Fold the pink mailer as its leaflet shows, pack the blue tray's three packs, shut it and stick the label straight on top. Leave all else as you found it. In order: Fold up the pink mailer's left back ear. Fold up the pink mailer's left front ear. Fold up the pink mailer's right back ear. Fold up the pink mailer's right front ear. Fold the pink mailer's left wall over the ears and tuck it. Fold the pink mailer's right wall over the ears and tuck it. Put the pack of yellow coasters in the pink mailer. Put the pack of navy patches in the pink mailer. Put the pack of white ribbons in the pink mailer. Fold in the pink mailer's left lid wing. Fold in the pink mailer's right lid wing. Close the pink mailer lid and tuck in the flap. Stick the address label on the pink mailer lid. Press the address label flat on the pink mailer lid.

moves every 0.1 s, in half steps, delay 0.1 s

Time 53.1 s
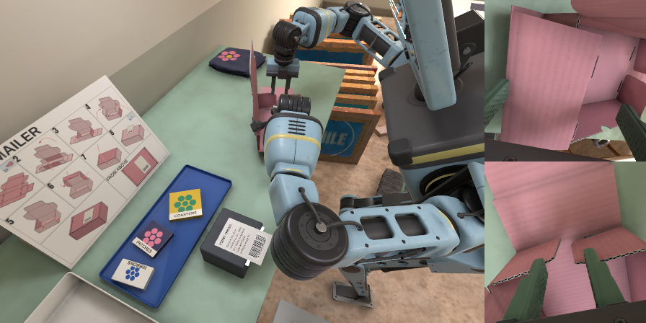C549 R535644464499600500599501490038e600593505 L531639402504583556504444583110e525597295

L500522489
L498538470
L498552470
L499556483
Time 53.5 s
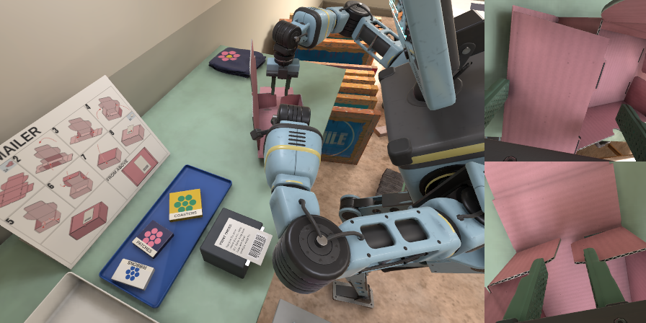C549 R535644464499600500599501490038e600593505 L531643399504582557505443582110e525599291

L500540511
L501518532e493506523
L502494534e495492527
L502478528
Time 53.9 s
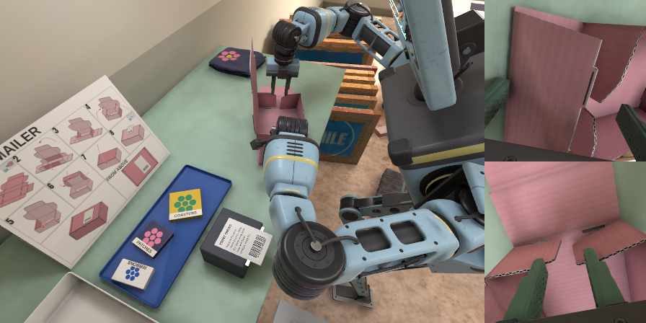C549 R534644463499600500599501490038e600593505 L531651398504583556505444583110e525603290

L500472524
L500472520
L500474524
R500520504501500497496 L502478528
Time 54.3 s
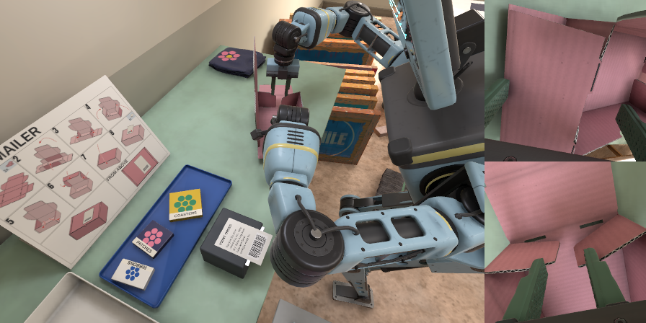C549 R535644464499600500599501490039e600593505 L531645402504582557504443582110e524600294

L502480534
R499522503499500498497 L501486537500500500500
R501522502 L501490537496500500500
L503494536496502500486
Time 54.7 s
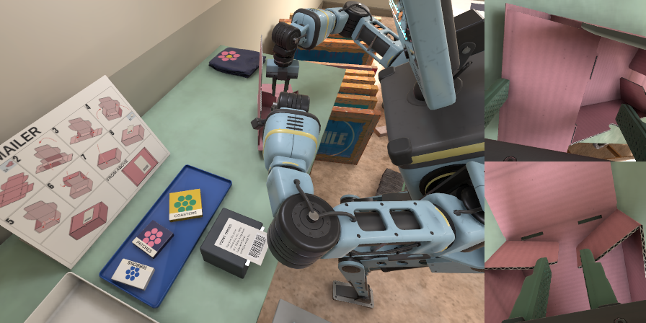C549 R535645464499600500599501489031e600594505 L531641407504583556504444583110e524598300

L503504531496502500500
R499518503 L503516527496502500464
L500536511496500500500e498504514
L499548492490500502475
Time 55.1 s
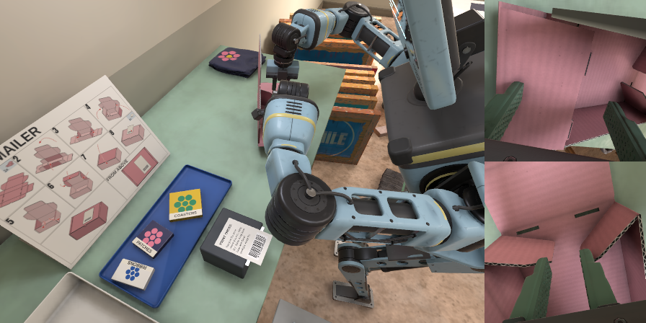C549 R535646464499600500599501489031e600594505 L532641412503587549505451587076e523595308

L497548488482498508500
L497540493473494517491
L496530495470490527500
L493528494473490532492
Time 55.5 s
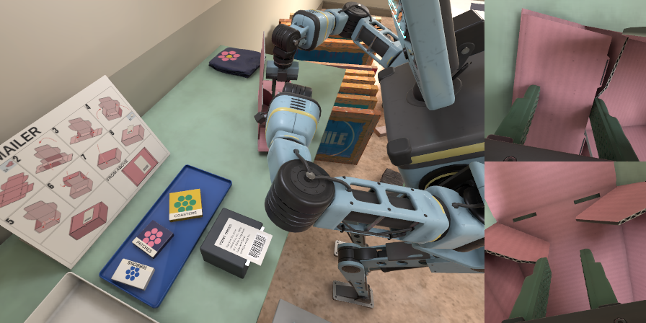C549 R535647464499600500599501489031e600594505 L532649410494594535506466594051e524593314

L491538491472490535500e519462566
L489548485468490536486
L487554482466492535500
L488552479467494528483
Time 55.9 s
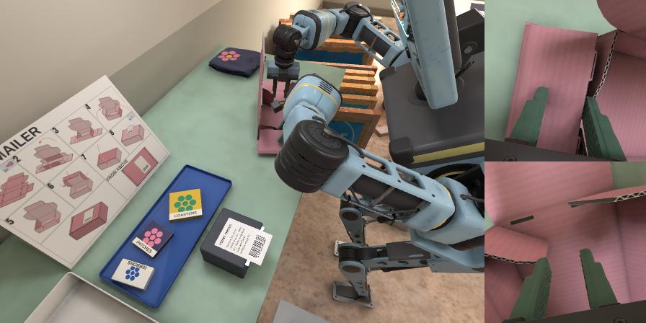C549 R535647464499600500599501489031e600594505 L531649410468592521507480598036e528582326

L490526483475498522500
L494516476482500515481
L496516477492500506500
L497518484496500502480
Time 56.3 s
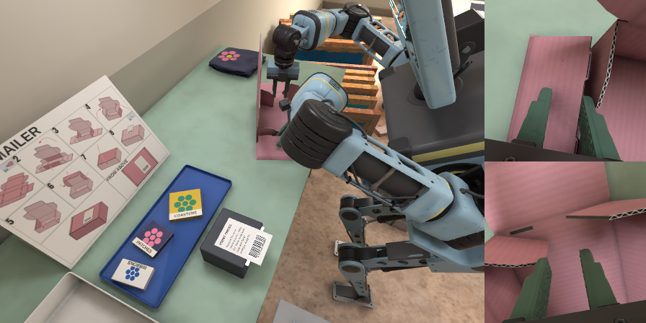C549 R535647464499600500599501490030e600594505 L530653407451587504506499600028e532579336

hold
hold
L499516492
hold
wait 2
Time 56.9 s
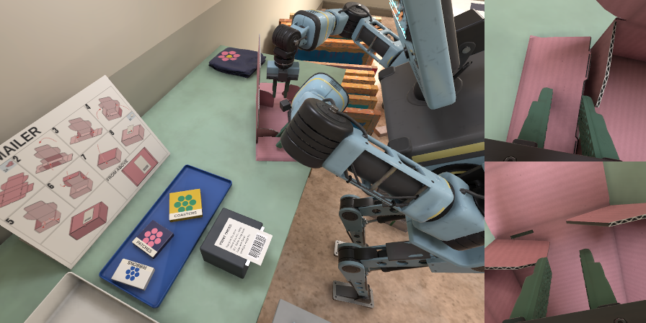C549 R535647464499600500599501490030e600594505 L529653406450586503506500600027e532579337

hold
hold
hold
hold
hold
hold
hold
hold
hold
hold
hold
R496506500
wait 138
R502502479502492499500
R504502461502488499500
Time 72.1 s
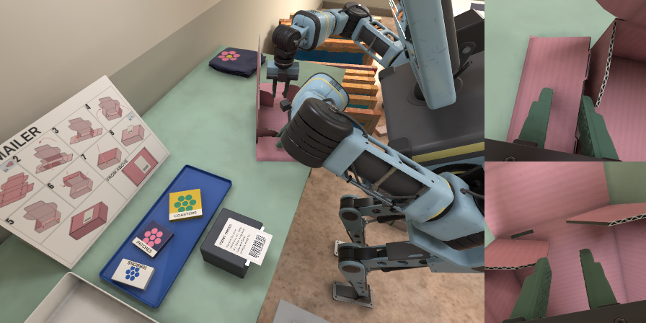C549 R535647464499600500599501489030e600594505 L529653406449586502506501600026e532579337

R496522458499490498500
R486544469499496498539
R480558485e478516490
R480560494
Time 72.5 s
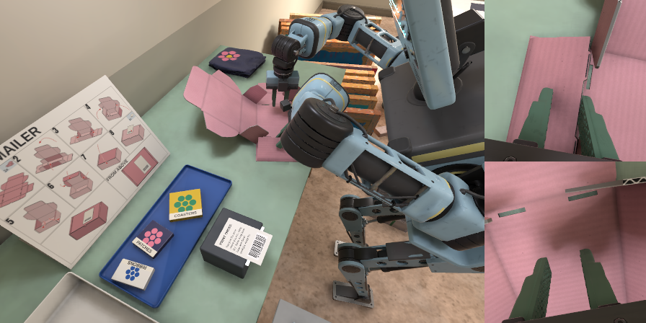C549 R534653456500600500600500496038e595596503 L529653406449586502506501600026e532579337

R487554500
R496544500 L498514495503500497540
R498526501 L496508500503498497540
L494496505501496493540
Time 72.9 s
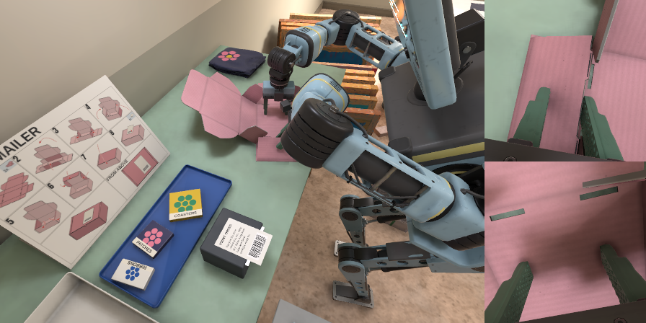C549 R532661456500600501600500496070e593599502 L530654405450587502506501600039e532579337

L497476508500496476530
L501468502497498455500e486508465
L502472495498500446500e482518460
L504482494499502445500e481528467
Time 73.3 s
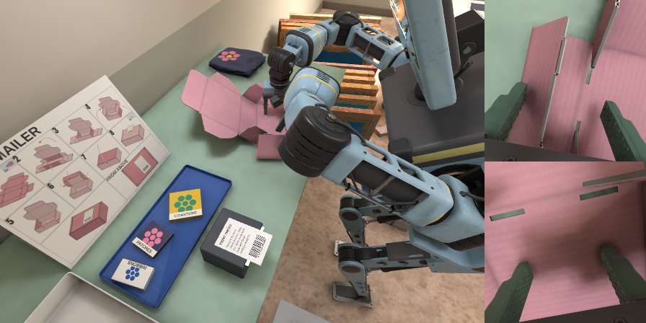C549 R532661456500600501600500496070e593599502 L530650406466594500504501600076e531580333

L503494497499500454500
L500502500499500468500
L498504501499500483500
hold
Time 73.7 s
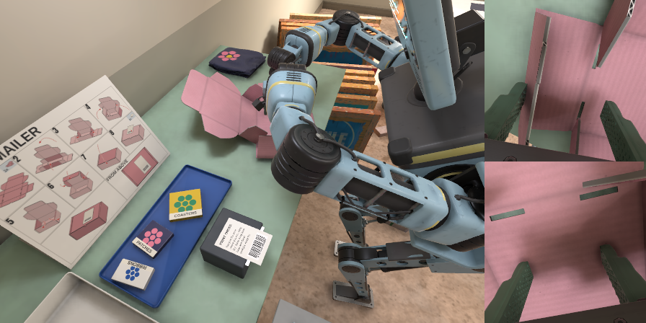C549 R532661456500600501600500496070e593599502 L531647405500600500505500600076e527586328

hold
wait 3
L497504503
hold
hold
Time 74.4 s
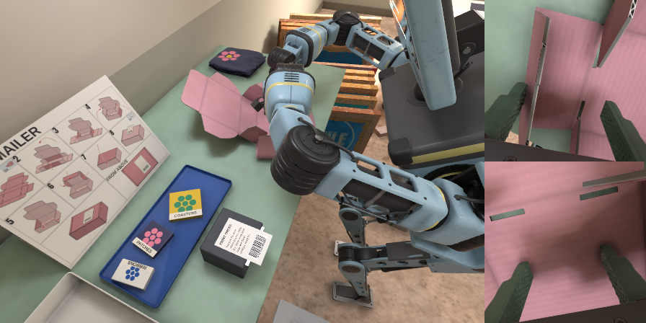C549 R532661456500600501600500496070e593599502 L531647405500600500504500600076e527587328

hold
L492502473483500501500
L489500448468500501476
L491500451468500501500
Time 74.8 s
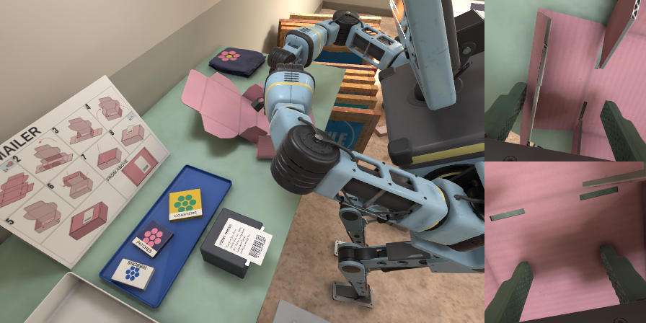C549 R532661456500600501600500496070e593599502 L531647404500600499504501600076e527586329

L494502468472500502500
L496502486483500501500
R498524501498500501500 L498500496
hold
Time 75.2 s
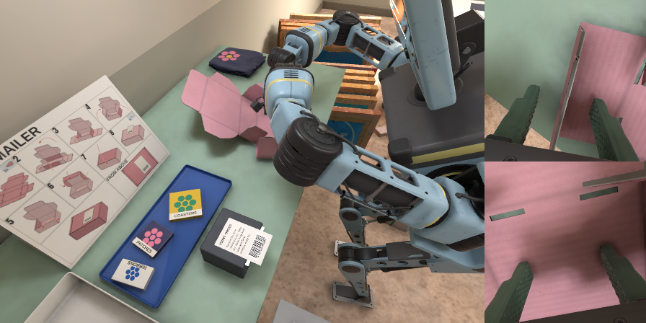C549 R532661456500600501600500496070e593599502 L530647395499597476504524597052e528585332

L498502501499500498460
L496502502499500498460
L496502502500500500460
L496502502500500500463
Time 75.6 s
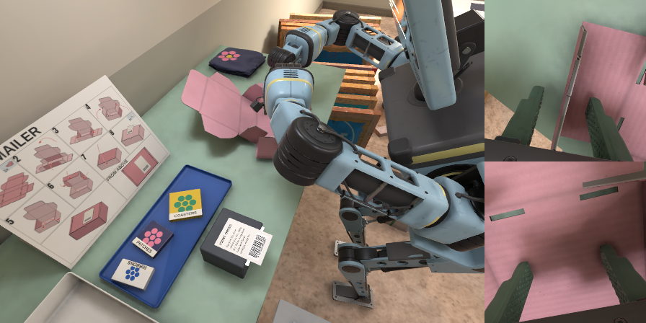C549 R532661456500600500600500496070e593600502 L530647395500597475504525597037e528585332

hold
hold
hold
hold
hold
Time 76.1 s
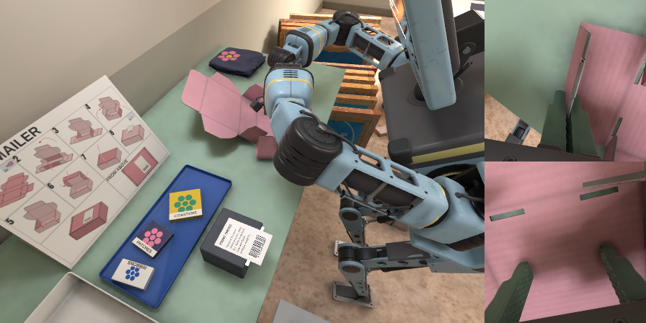C549 R532661456500600500600500496070e593600502 L529647395499597476504524597002e528585332

hold
L498498501
L498488505
L499478512
L499470518
L499466522e514480520
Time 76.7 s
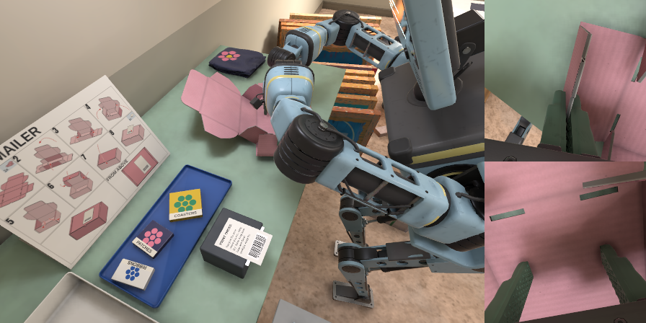C549 R532661456500600500600500496070e593600502 L529645396499597475504525597002e529584333

L499468527502500499500
L501470530504500500500
L501474535506500499500
L500478538508500499500
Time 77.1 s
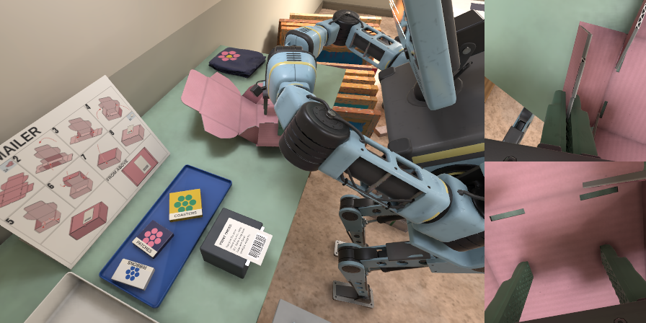C549 R532661456500600500600500496070e593600502 L530637401499597476504524597002e532581338

L500482539509500500500
L501488541511500500500
L501494541511500500500
L500498538511500500500
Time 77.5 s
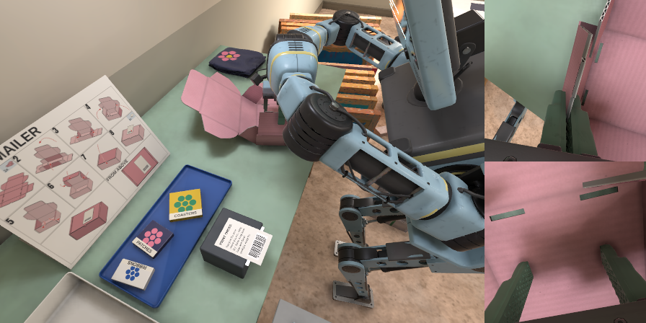C549 R532661456500600500600500496070e593600502 L530633408500598480504520598002e534580342

L500502524
L499504512504500500500
hold
hold
